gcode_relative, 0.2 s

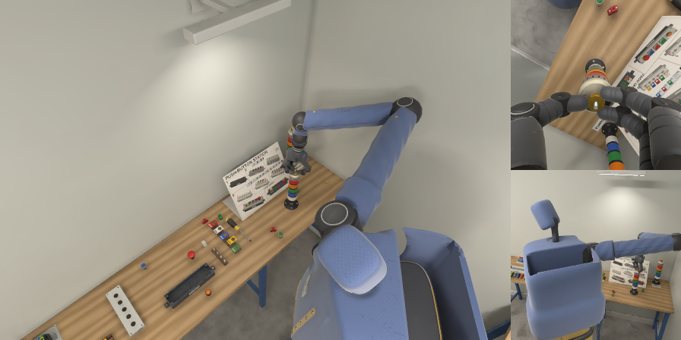R 243 -802 1092, 1 0 -100, 99 -14 1, 12, tips 0 -21 158, 15 14 160, -15 13 160. Base. Camera 220 346 2386, 14 -65 -75, -98 -19 -1

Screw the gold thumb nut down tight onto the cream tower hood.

G91 G1 X-0.2 Y-0.9 Z0.0 A0.1 B0.0 C-21.2 S0.0
